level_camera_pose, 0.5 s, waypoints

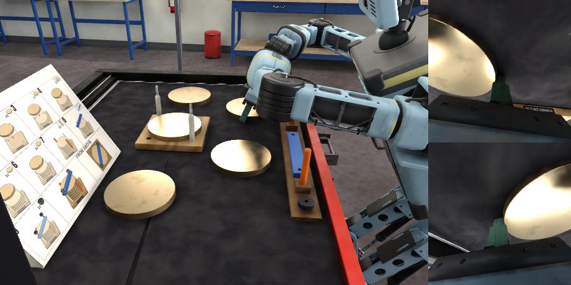R 156 510 1233, -33 93 12, -30 2 -95, 0. L 97 513 1054, -34 93 11, -29 1 -96, 0. Base. Camera 528, 0 50 87, 100 1 0
R539628558467593512470502405000 L524628513466593511471501404000 B500500500

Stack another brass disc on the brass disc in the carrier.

R538624555463593508473498404000 L526624517467593517469506405000 B500501501
